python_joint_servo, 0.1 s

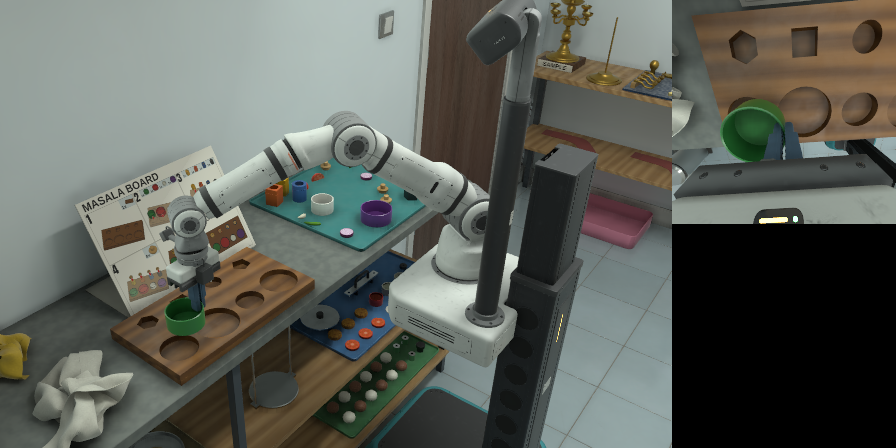R joints -58 48 67 0 65 58, 414 573 109, -1 0 -100, 1 -100 0, 3. Torso joints 494. Base. Camera -558 1334 1043, 52 -68 -52, -79 -61 1
arm.servo_j([-1.016, 0.839, 1.164, 0.004, 1.143, 1.006])
arm.gripper.move(0.003)
torso.move(0.494)
base.move(0.000, 0.000, 0.000)

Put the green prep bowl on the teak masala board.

arm.servo_j([-1.043, 0.916, 1.062, 0.008, 1.162, 1.031])
arm.gripper.move(0.000)
